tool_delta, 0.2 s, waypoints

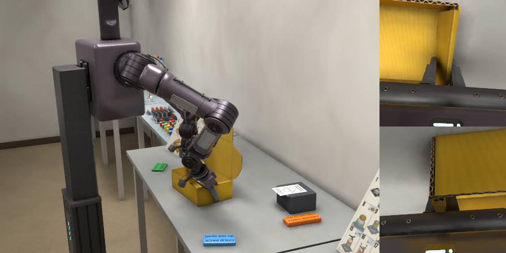R 73 786 1750, 42 88 22, -46 0 89, 9. L -28 769 1956, 0 100 1, -45 -1 89, 20. Base. Camera 813, -1 27 96, 100 4 0

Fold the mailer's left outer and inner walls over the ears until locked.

R502500506500497500495 L500501514501501500490 B500500500
